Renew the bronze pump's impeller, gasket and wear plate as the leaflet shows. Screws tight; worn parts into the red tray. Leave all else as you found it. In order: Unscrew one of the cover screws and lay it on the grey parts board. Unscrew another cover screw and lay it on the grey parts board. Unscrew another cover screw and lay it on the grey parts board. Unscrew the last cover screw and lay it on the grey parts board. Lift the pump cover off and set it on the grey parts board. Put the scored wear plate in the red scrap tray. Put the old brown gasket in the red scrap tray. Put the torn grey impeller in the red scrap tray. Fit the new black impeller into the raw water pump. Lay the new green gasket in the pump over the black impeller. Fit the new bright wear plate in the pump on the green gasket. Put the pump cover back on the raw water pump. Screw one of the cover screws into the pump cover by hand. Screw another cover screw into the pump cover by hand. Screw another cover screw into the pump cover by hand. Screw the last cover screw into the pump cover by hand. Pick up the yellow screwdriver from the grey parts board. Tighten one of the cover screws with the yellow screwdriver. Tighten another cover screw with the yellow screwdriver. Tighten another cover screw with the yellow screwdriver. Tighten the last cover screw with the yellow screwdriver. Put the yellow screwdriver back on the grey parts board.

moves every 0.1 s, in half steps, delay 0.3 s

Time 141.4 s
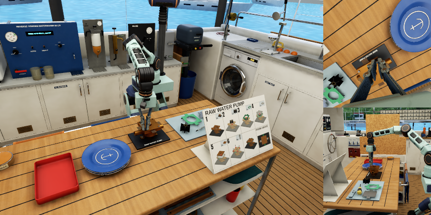C529 R484652474500600500402500480008e461570558

R551472521500516500500
R589490536500526500500e527472512
R611502545502532500500
R613502547502534500500
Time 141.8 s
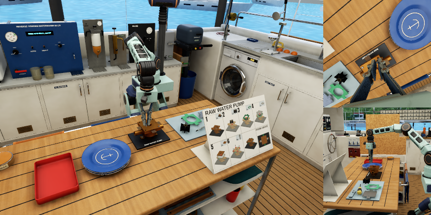C529 R488645476500600500401500486008e463566560

R613504547502534500500
R615504547500534498500
R613504547500534498500
R615502549500536498500
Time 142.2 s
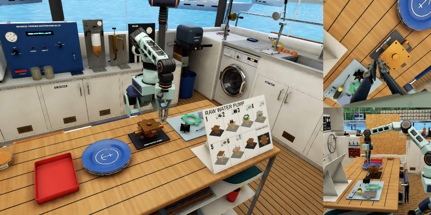C529 R512645485499600500401499511008e473560562

R615502547500536500500
R615502547500534500500
R615504547502534498500
R613504547502536498500e560508500
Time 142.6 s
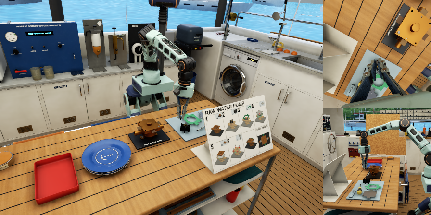C529 R537646496499600500407499536008e485557564

R615504547500536498500e562510500
R615504549500536500500
R613502547500534500500
R613504547500534498500
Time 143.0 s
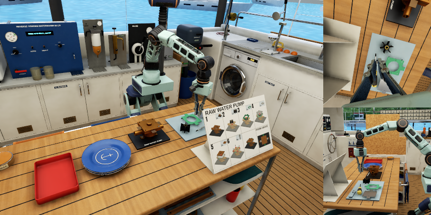C529 R562647506500600500420500559008e499558564

R611506547500534498500
R609510545500534498500
R599534540500530500500
R580558533500524500500
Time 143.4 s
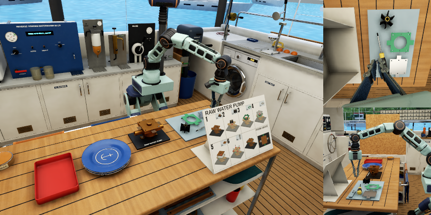C529 R586647516500600500438500578008e516562566

R547568519500514498500
R520566507498506498500
R504560502500502498500
R500552500
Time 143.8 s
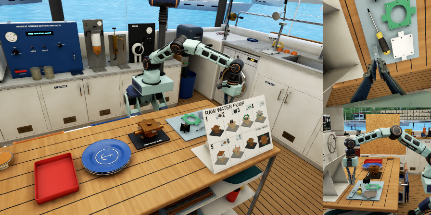C529 R604658523499600500453499588008e530571567

R498528498
R498510500
hold
hold
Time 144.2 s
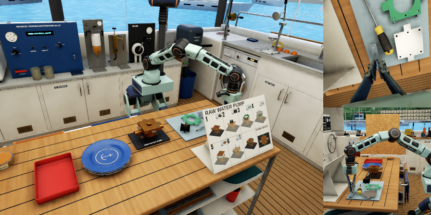C529 R604669523500600501453499588008e531574565

R504502500
R506506502
R504508502
R502506500
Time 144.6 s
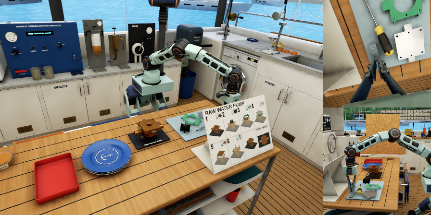C529 R604669523500600500453500588008e531574565

R500504498
R498504498
R498504500
R500508500
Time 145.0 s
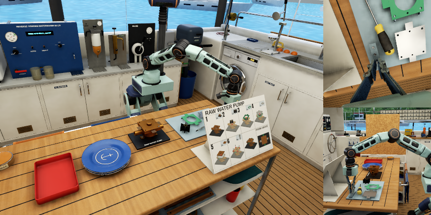C529 R605670523500600500453499588008e532575565

R500508500
R500508500
R500506500
hold
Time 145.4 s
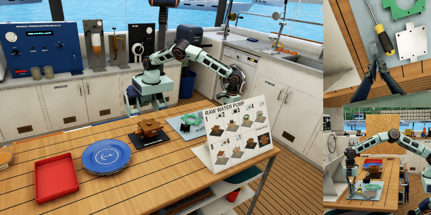C529 R605671523500600500453500588008e532576565

hold
R500500500500500500510
R500500500500500500508
hold
hold
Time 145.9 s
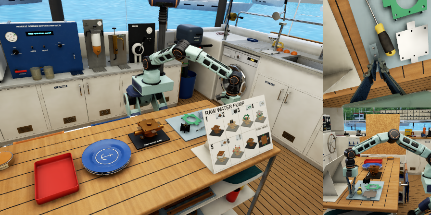C529 R605672523500600500453500588008e532576565

R500498500
R500488500
R500474500500502500500
R496454498500508500500
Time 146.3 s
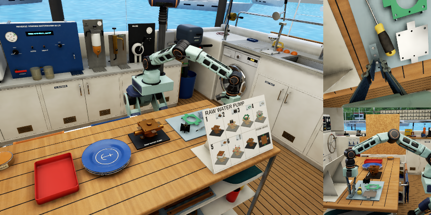C529 R605672523500600500453500588016e532576565

R486442495500522500500e482474507
R463456486500552500500e470466506
R442480478500582500500e466462506
R432490472500598500500
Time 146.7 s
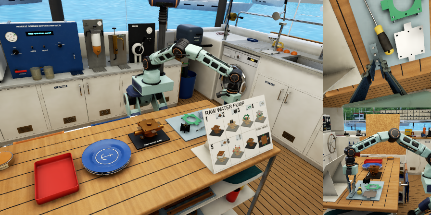C529 R604665523500600500458500591016e530572566

R428490471500604500500
R426488471502608500500
R428490473502606500500
R426490471502608500500
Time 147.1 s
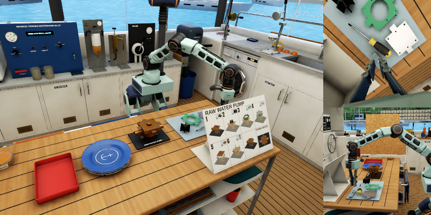C529 R592660518500600499518500598016e522563568

R426490471500606500500
R426488471500606502500
R428490473502606502500
R430490472502606500500
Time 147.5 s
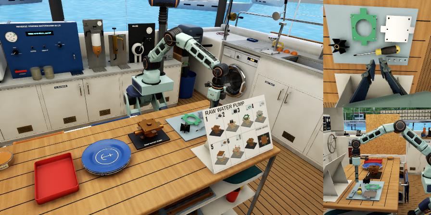C529 R576658512501600500584500555016e517557572

R426490471500608500500
R428490471500606500500
R428490471500606500500
R428490473500604502500e486494501
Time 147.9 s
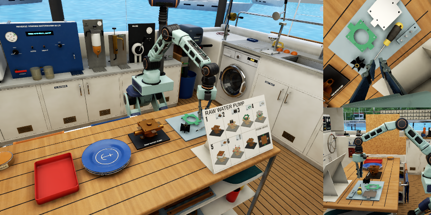C529 R560655506500600500598500478016e514553574

R426490473500606502500e486496499
R426490471500606500500e492498499
R430490470500606500500
R430490470500604500500
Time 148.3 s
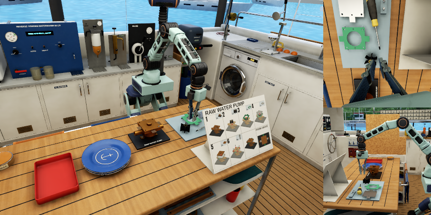C529 R544653500500600500552500415016e511551575

R428490473500604500500
R428490473500606500500
R428490473500606500500
R428490471500606500500
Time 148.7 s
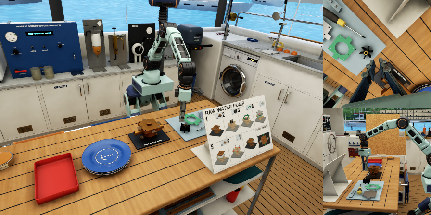C529 R528651493500600500475500403016e510552574

R428490471500604500500
R432492472500598500500
R440496478502588500500
R459512485500562500500e523526482
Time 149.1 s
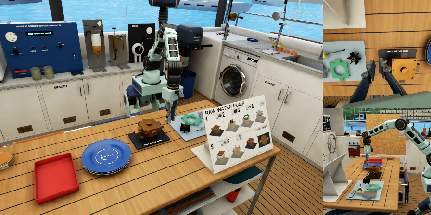C529 R512648487500600500413500450016e509554571

R477528491500534502500e539530485
R494522496500514502500e530520492
hold
R498500500
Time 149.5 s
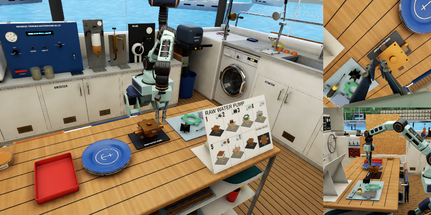C529 R501649483501600500400501504016e513559567

hold
R500502500
R500506500
R502512500
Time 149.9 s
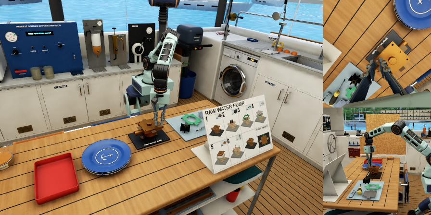C529 R501651482500600500400500507016e514560567

R502516500
R500516500
hold
hold
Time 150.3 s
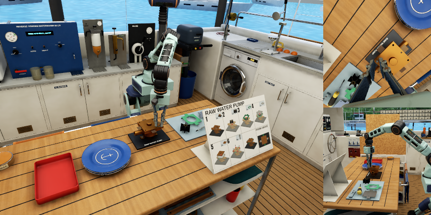C529 R501653482500600500400500507016e514561566

R500504500500500500484
hold
hold
hold
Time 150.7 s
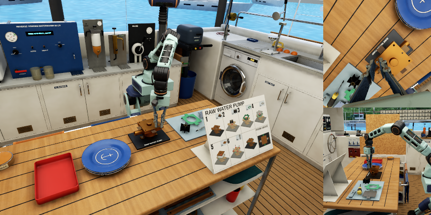C529 R501654482500600500400500507013e515561566

R502502500500492500500
R502502500500450500500
R500502500500406500500
R500502500500384500500
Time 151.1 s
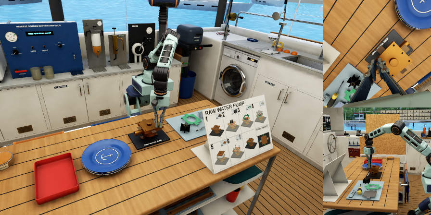C529 R501654482500600500400500505008e514561566

R500502500500380500500
R500502500500380500500
R500502500500380500500
R500502500500382500500
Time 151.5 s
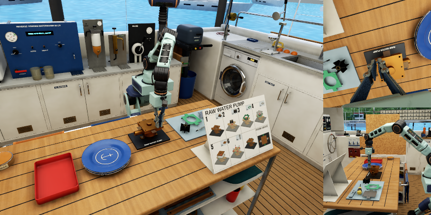C529 R501654482499600500425499434008e509559566

R500502500500382500500
R500502500500382500500
R500502500500380500500
R500502500502382500500
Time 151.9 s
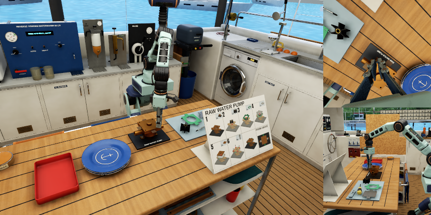C529 R501654483499600499504499400008e503557566

R500502500502384500500
R500502500500382500500
R500502500500382500500
R500502500500382500500
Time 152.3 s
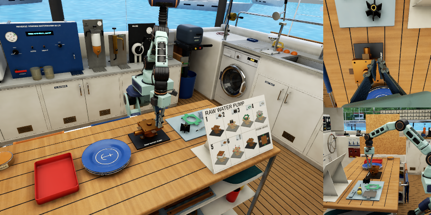C529 R501654483500600500581500441008e497556566

R500502500500380500500
R500502498500380500500
R500502498500382500500
R500502498500382500500
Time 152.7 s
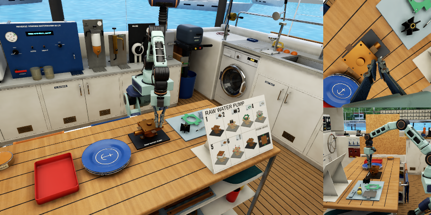C529 R501654483500600500597500526008e492555565

R500502500500382500500
R500502500500380500500
R500502500498382500500
R500502500498382500500
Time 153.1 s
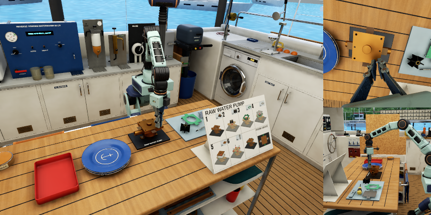C529 R501654483500600500541500591008e486556564

R500502498500382500500
R500502498500380502500
R500502500500380500500
R500502500500382500500e464512494
